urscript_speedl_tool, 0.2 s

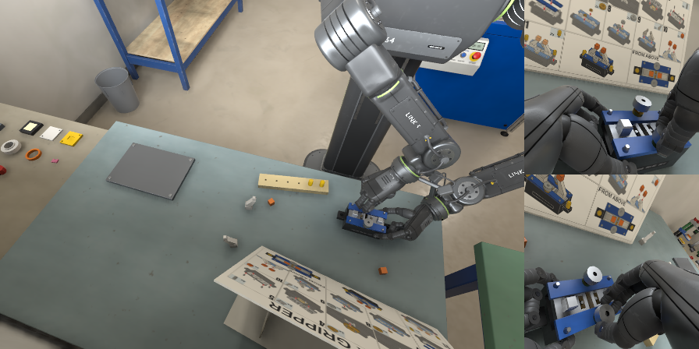R 264 614 302, -1 100 0, -94 0 -34, 16, tips 11 24 104, 20 53 105, 5 53 105, -8 36 47, -18 35 43. L 292 647 268, -81 53 26, 31 0 95, 35, tips 13 -8 105, 13 -72 106, 5 -37 52, -8 -36 47, -19 -35 42. Base. Camera 677, -1 84 54, 100 1 0

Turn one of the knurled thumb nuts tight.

speedl(in_tool([0.000, 0.000, 0.000, 0.00, 0.00, 0.00]), a=5) # right
rq_move(202) # right
set_thumb([-0.014, -0.026, 0.004]) # right
set_index([0.003, 0.014, 0.000]) # right
set_middle([0.000, 0.017, 0.003]) # right
set_ring([0.000, 0.000, 0.000]) # right
set_little([0.000, 0.000, 0.000]) # right
speedl(in_tool([0.000, 0.000, 0.000, 0.00, 0.00, 0.00]), a=5) # left
rq_move(192) # left
set_thumb([0.000, 0.000, 0.000]) # left
set_index([0.000, 0.000, 0.000]) # left
set_middle([0.000, 0.000, 0.000]) # left
set_ring([0.000, 0.000, 0.000]) # left
set_little([0.000, 0.000, 0.000]) # left
set_base([0.000, 0.000, 0.00])
